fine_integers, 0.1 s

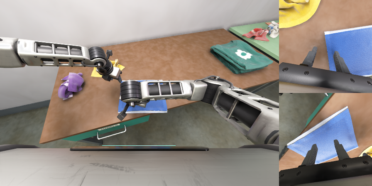R 329 17 901, 32 -4 -95, 30 95 5, 49. L 477 142 906, 28 -10 -95, -34 -94 0, 49. Base. Head 0 58. Camera 109 0 1338, 53 0 -85, 0 -100 0
32901,1741,90119,4331,27835,74,4884,47675,14207,90619,30104,-5317,4614,4881,0,0,0,-8,10111

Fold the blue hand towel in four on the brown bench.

33347,6291,89278,2337,27969,-644,4884,48919,13578,89588,30119,-2870,4971,4881,-5,0,0,-24,10099
